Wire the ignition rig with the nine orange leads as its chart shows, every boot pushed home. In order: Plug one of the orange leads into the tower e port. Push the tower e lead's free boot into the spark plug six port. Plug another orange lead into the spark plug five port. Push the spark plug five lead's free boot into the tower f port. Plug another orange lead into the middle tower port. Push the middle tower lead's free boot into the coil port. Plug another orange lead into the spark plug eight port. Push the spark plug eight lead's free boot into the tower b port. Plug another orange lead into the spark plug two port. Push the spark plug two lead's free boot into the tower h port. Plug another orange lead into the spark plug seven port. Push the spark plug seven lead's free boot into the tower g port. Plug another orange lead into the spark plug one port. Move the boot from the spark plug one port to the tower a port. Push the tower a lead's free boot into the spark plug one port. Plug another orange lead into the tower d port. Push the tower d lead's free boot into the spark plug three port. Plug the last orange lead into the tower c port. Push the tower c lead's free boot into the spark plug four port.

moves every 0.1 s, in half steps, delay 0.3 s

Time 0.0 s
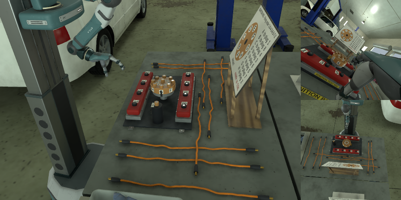C533 R443663572545588489584454471096t515488623i521606624m504606625e454567564

hold
Rm500498500
Ri498500500m500481499
Ri496500500m500456485
Ri495500500m501444462
Rm502457456
Ri498500500m502481467
Rm501495486
Rm501499493
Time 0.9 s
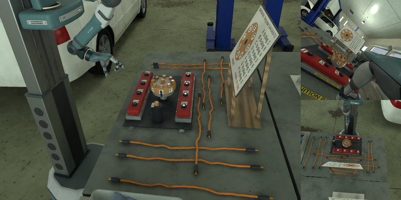C533 R443663572545588489584454471077t515488623i517605624m505554601e454567564

Rt500501500i499499500m500500495
R501492501501500501500t500511501i499489501
R504478501503500503500t500514501
R511470502508500510500t500515501i500485501
R524468506514500521500t500513500i500487500
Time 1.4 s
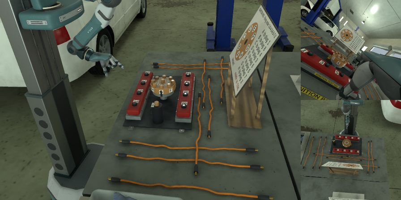C533 R443663572545589490584454471067t515491624i515602625m506544574e455566564

R537470509522502533500t500513500i500487500
R547470510526504540500t500513500i500489500
R554462511528506547500t500512500i500488500
R559452512528508552500t500510500i500488500
R566444514527510557500t500509500i500495500
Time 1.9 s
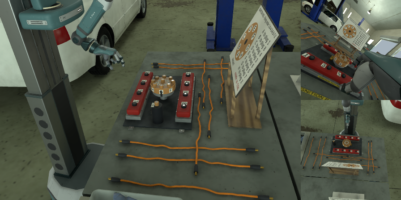C533 R450656574526597503591477465035t515512624i515581625m506544574e455537568

R569438513523510558500t500502500i500495500
R573436515522512560500t500502500
R576438514517514559500t500503499i500494499
R576444514514514556500t500501500i500499500
R569456516511512548500t500506499i500494499
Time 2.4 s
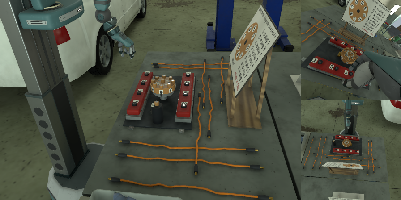C533 R463643578485596523587524457020t515523624i515571625m506544574e440501576

R557466514506512541500t500499500i500501500
R543476512504510531500t500500501
R530484508503506521500t500499501
R514494505501504511500
R504498501
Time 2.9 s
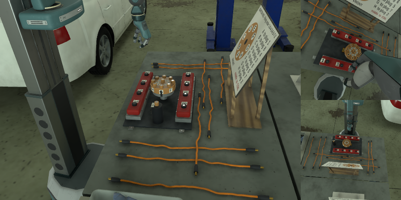C533 R480630583449578537561563452015t515525624i515567625m506544574e438497580

hold
hold
B500500499
B500500491
B500500479
R500500497 B500500464
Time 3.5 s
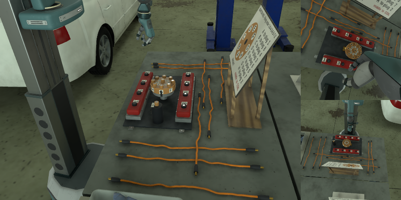C533 R481629584446575538557566451016t515525625i515568625m506544574e439499581

B500500452
B500500441
R500500497 B500500433
B500500426
B500500422
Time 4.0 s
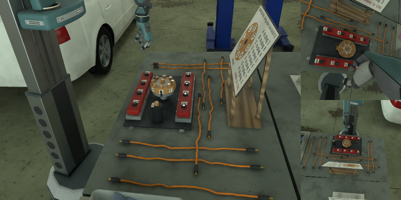C533 R479629567451575545550566444016t515525625i515568625m506544574e437499570

R499500499 B500500420
R499500499 B500500422
B500500426
B500500431
B500500439
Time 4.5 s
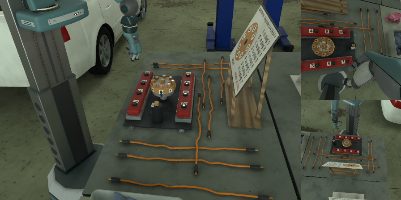C533 R469629538464575555535566433016t515525625i515568625m506544574e430499553

B500500450
R500500503 B500500462
B500500475
B501500488
R503500503 B506500497
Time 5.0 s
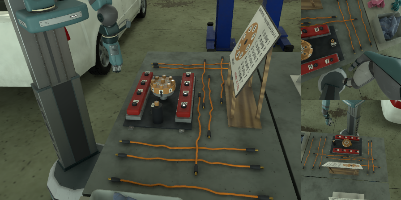C533 R454629515477575562519566427016t515525625i515568625m506544574e418499538

B517500501
B531500502
B545500501
B555500501
B561500500
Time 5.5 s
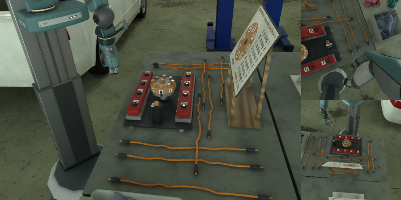C533 R454629510479575562517566427016t515525625i515568625m506544574e418499533

B564500501
B565500500
B562500501
B556500500
B546500500
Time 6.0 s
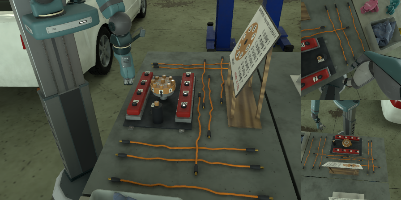C533 R473629482479575563517566427016t515525625i515568625m506544574e438499505

B534500500
B520500500
B507500502
B500500508
B499500519
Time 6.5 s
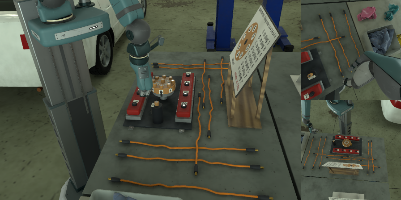C533 R486629464479575563517566427016t515525625i515568625m506544574e450499487

B500500531
B500500541
R501500501500498500500 B500500551
B500500560
R500498503 B500500568
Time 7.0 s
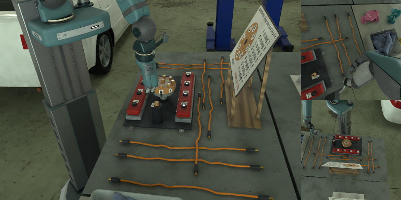C533 R492629472474575561523566428016t515525625i515568625m506544574e455499492

R501500501 B500500574
B500500579
B500500581
B500500583
R499500501 B500500583
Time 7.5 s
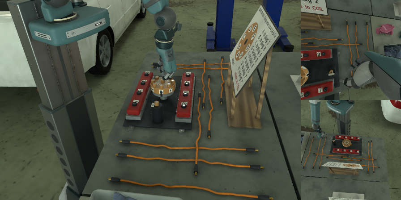C533 R507629498460575552541566437016t515525625i515568625m506544574e466499509

B500500582
R500500500 B500500578
B500500572
B500500566
B500500559
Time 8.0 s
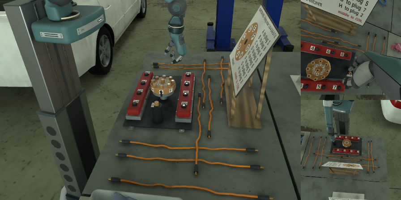C533 R515629534446575538557566451016t515525625i515568625m506544574e473499531

R500500497 B500500550
B500500539
B500500528
R500500497 B500500517
R501500496
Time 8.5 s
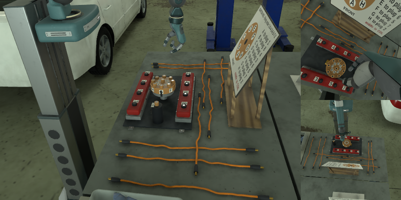C533 R515629557440575527565566463016t515525625i515568625m506544574e474499545

hold
hold
hold
hold
R500502500
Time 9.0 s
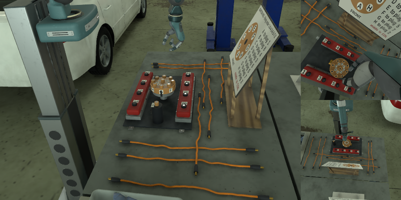C533 R515629561439575525567566466016t515525625i515568625m506544574e474499550

R500512500e500512500
R500526500e500526500
R500542500e501540501
R500552500e506548500
R500550500e503546500
R500544500e500544500
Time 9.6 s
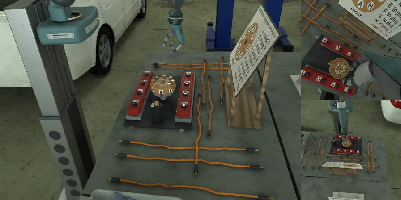C533 R515634561439575525567566466016t515525625i515568625m506544574e474504550

R500540500e499542499
R500542500e500542500
R500540500e500540500
R500536500e497538500
R500524500e493530499
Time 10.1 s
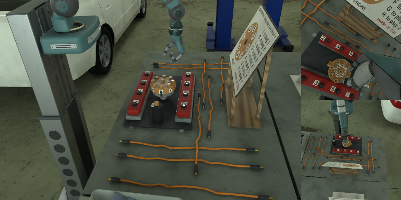C533 R515645561439575525567566465016t515525625i515568625m506544574e475514550

hold
R500502500
hold
hold
hold
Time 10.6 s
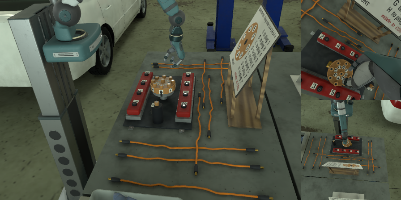C533 R515652561439575525567566465016t515525625i515568625m506544574e474522550

R509506505501500496500
R521512513501500490500
R534518525502498486500
R547524534502498480500
R558534544504500474500
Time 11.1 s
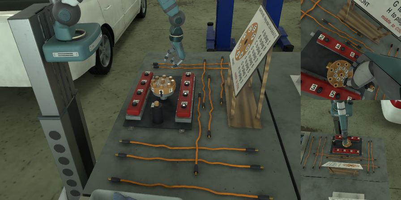C533 R517653562441577525569564466016t515525625i515568625m506544574e475523550

R568542550507500468500
R578550557508502464500
R587554562511502458500
R590558565512502457500
R590558565515504457500
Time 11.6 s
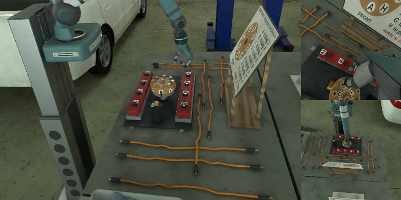C533 R531661573457586527581550468016t515525625i515568625m506544574e478528555

R590558565516504458500
R590556565516504461500
R593554564516504464500
R594550563516502464500
R587546559515502468500
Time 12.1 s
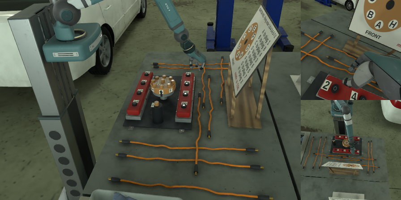C533 R556676590490592538593523470016t515525625i515568625m506544574e486546562

R576542550514502472500
R563540541512502478500
R548536530509502484500
R532532518507502490500
R519526509504500493500
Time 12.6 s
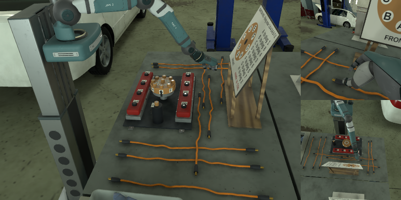C533 R580689606515586550596501471016t515525625i515568625m506544574e490578569

R509516502
hold
hold
hold
hold
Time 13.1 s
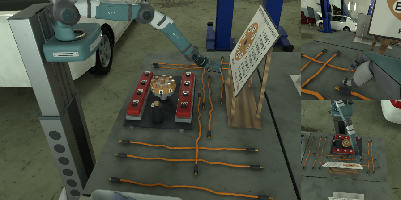C533 R585695609519583552595496470016t515525625i515568625m506544574e489590569

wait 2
R486502504499498501500
R472508507497496503500
R464520508496496504500
R464530508496496504500
R476532506
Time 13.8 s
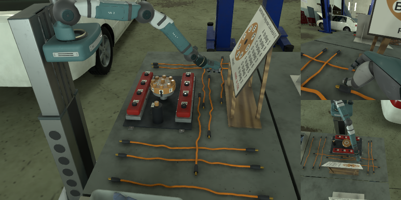C533 R583695610518584552596497471016t515525625i515568625m506544574e489589569

R490528505
R499518501500500500500
hold
hold
hold
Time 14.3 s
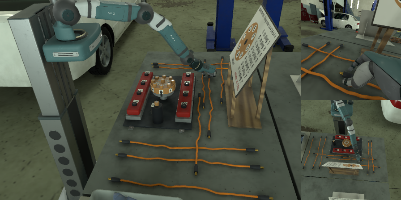C533 R577702611515585551596499474016t515525625i515568625m506544574e488591571

Rt500507499i500497500
hold
Rt500506500i500497501
Rt500504500i500496500
Rt500503500i500496500
Rt500504500i500494500
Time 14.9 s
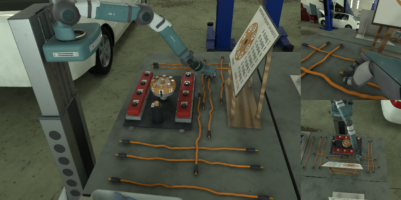C533 R577702611515585551596498474008t515531624i515566625m506544574e488592571

Rt500504500i500495500
Rt499500500i500499500
Rt500501499i500498499m500500499
Ri500499499
Rt500504499i500497499m500500498
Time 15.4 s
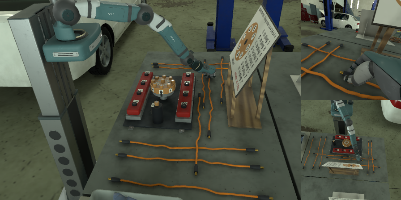C533 R577702611515585551596498474004t515534625i515562626m506544574e488592571

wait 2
R500504500
R500506500
R500508500
R500508500
hold
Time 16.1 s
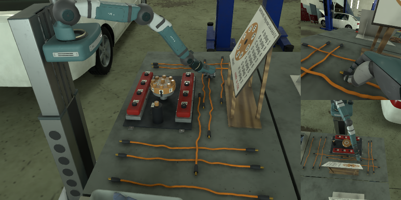C533 R577702611515585551596498474004t515534624i515561625m506544572e488592571

hold
Rt500511497i501490497m500500499
R499508501t501521492i503480492m500500497
Rt503532486i506470486
Rt503533484i506468484m500500497
R500510500t503532485m500500497
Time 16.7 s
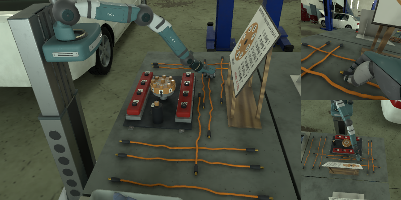C533 R577703611516585551596498474003t516535624i516560625m506544571e487593571

Rm500500497
Rm500500497
hold
Rm500500497
hold
R499508501
R499498501499498501500
R497484500497498500500
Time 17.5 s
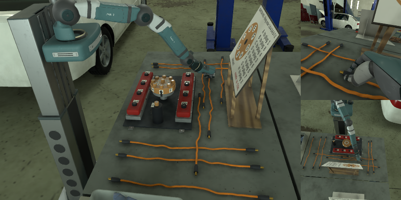C533 R577703611516585551596498473001t516536624i517560625m506544565e487593571

R491462492493492496500
R482442484487488491500
R467432473477478484500
R456432466468470479500
R447436458458464475500
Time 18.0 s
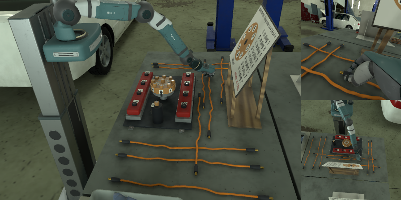C533 R576698610515586548597495477001t515536624i517560625m506544564e489583571

R439444451453462471500
R435454444450462469500t505532485m500501499
R433462440447464469500
R432470438446464470500
R430474437445466469500
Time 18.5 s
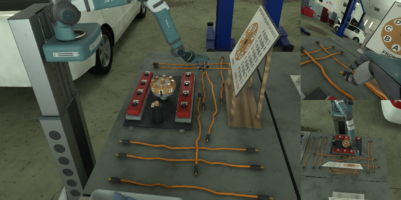C533 R565683600523594526596474506001t515536624i517560625m506544564e489563569

R427476434445468469500
R423474433442470469500
R416470432440472471500
R412468434441474473500
R413468438445478477500
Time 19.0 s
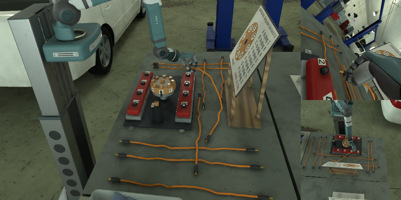C533 R546674581549586489576464553002t515535624i517559625m506545563e487550564

R419472443449480481500
R430482453457484485500
R444494463465488488500
R463510475478492491500
R481520485488496495500
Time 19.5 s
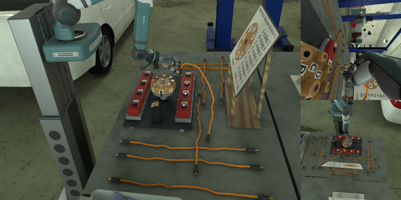C533 R524665565570563465556483581002t516535624i517559625m506545563e487547561

R494516492
hold
hold
hold
R500500500t505533484i505470485
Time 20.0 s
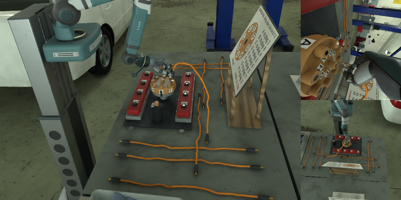C533 R518667561575553460551492585002t516535624i517559625m506545563e489552560

hold
hold
hold
hold
hold
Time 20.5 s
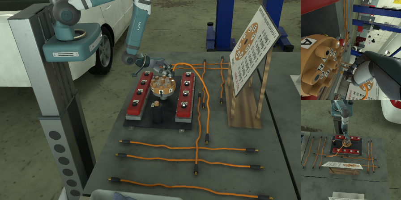C533 R518667561575554460551492585002t516536624i516560625m506545563e489552560

hold
hold
hold
hold
hold
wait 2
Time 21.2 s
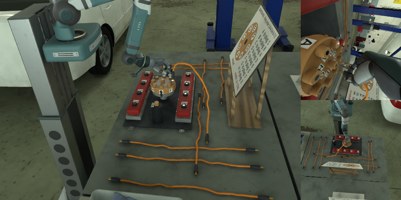C533 R518667561575554460551492585002t516536624i516560625m506545563e489552560

R497504500496498499500
R496508502493496499500
R499508501
R500504500
R500504500499500499500
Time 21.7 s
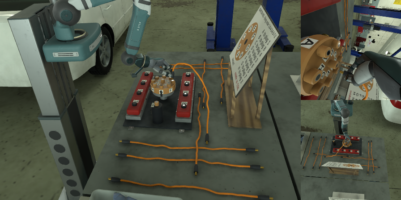C533 R517667561575553460551493586002t516536624i516560625m506545563e489553560

R500506500
R500506500
R500504500
R500504500
R500506500
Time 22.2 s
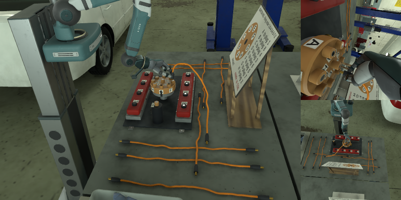C533 R517669561576551460550495587002t516536624i516560625m506545563e489555561

R500506500
R500506500500500500500
hold
hold
hold
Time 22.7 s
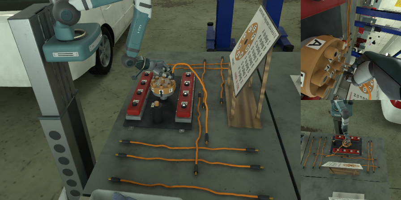C533 R517670561576551460550494587002t515536624i516560625m506545563e489556561

hold
hold
hold
R499508499t506532485i506470486
R499512499t506531486i506471487
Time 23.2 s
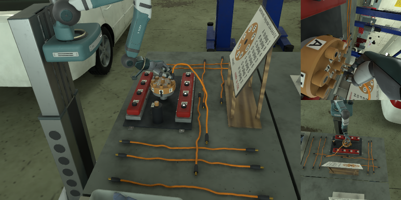C533 R517670561576551460549494587002t515536624i516560625m506545563e490556561

R499512499
R499512499t506529487i506472487
R497514497t506528487
R499516499
R500516497t507527488
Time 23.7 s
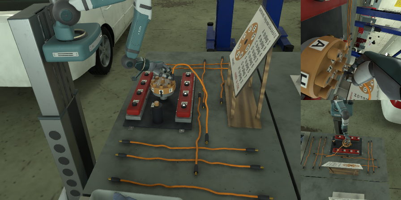C533 R517671561576551460549494587001t515537624i515561626m506545563e490558561

R500516497
hold
hold
hold
hold
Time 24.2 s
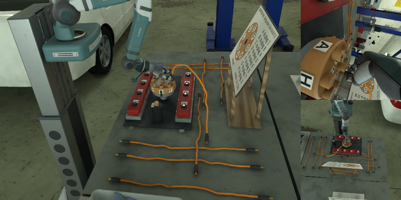C533 R517673561576550460550494587001t515537624i515561626m506545563e490560561

R500504497t503514495i502485495
R500500497t499500500i500499500
R500500497t500498500i500502500
Rt500496500i500504500
Rt500490500i500507499m500500502
Ri500507499m500498506
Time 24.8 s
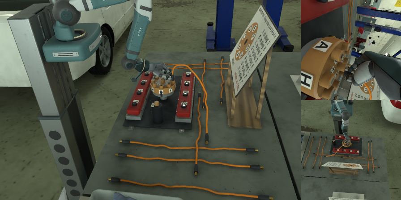C533 R517673561576551460550494587003t515535624i515562626m506545563e490559561

Ri500504499m500499504
R499498501t501498500i500499500m500499508
hold
R500500500m500500506
R500500500t500499500i499500500m500500502
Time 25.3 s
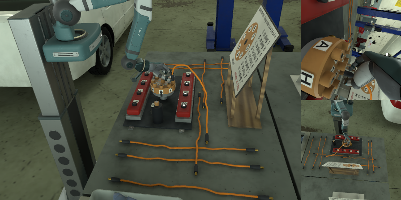C533 R517673560576551460550495587016t514526624i515570625m506544567e490559561

R490492502i500501500m500500502
R476480506501498501500
R459470506504498504500
R449466500509502508500
R450476469518516513500
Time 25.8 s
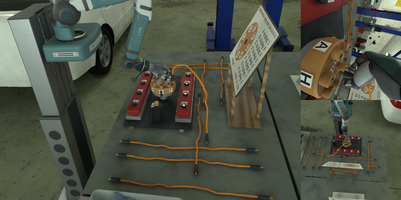C533 R515671561576552460549494587016t515525624i515569625m507543574e490557562

R463490434526534518500
R489504399531548517500
R516512377530556514500
R536514371528556514500
R548514371526554516500
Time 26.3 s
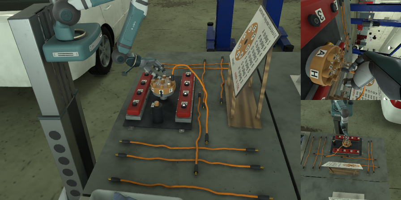C533 R505666555566563460559489580016t515525624i515569625m507543574e489551558

R560514374526552518500
R566514373528550520500
R570514375528548520500
R573516377528544520500
R574520379525540520500
